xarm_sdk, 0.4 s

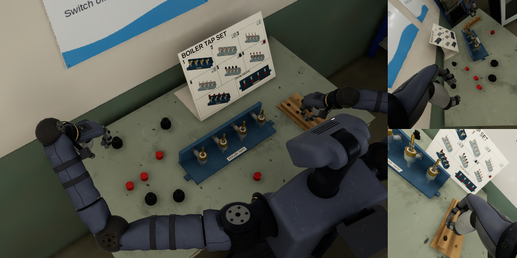R 418 -291 899, 0 0 -100, 96 30 0, 2, tips 16 33 124, 16 57 126, 7 44 65, -10 41 57, -21 40 52. L 480 481 1094, 1 0 -100, -44 90 0, 35, tips 15 -22 124, 24 -72 125, 6 -72 126, -10 -40 66, -21 -39 59. Base. Camera -253 512 2139, 53 -25 -81, -43 -90 0
right.set_servo_cartesian([418.2, -290.9, 899.5, -179.9, 0.1, 107.2])
right.set_gripper_position(22)
right.move_thumb(15.5, 33.3, 124.0)
right.move_index(15.8, 57.5, 125.8)
right.move_middle(6.9, 43.9, 64.7)
right.move_ring(-9.6, 41.2, 57.2)
right.move_little(-21.4, 40.4, 52.2)
left.set_servo_cartesian([480.2, 480.7, 1093.6, -179.9, 0.3, -153.8])
left.set_gripper_position(309)
left.move_thumb(14.5, -21.9, 124.3)
left.move_index(23.6, -71.5, 125.4)
left.move_middle(6.3, -71.9, 125.7)
left.move_ring(-9.8, -39.9, 65.7)
left.move_little(-21.4, -38.8, 59.4)
base.move(0.0, 0.0, 0.0)

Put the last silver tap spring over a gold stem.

right.set_servo_cartesian([423.2, -169.1, 926.3, -180.2, -0.1, 113.7])
right.set_gripper_position(0)
right.move_thumb(16.1, 44.1, 120.6)
right.move_index(17.7, 45.8, 121.8)
right.move_middle(6.8, 44.9, 63.4)
right.move_ring(-10.6, 42.2, 56.2)
right.move_little(-21.2, 40.6, 52.0)
left.set_servo_cartesian([480.4, 481.0, 1093.3, -179.9, 0.3, -153.8])
left.set_gripper_position(306)
left.move_thumb(14.7, -21.6, 124.3)
left.move_index(23.6, -71.9, 125.4)
left.move_ring(-9.9, -39.8, 65.1)
left.move_little(-21.2, -38.9, 59.5)
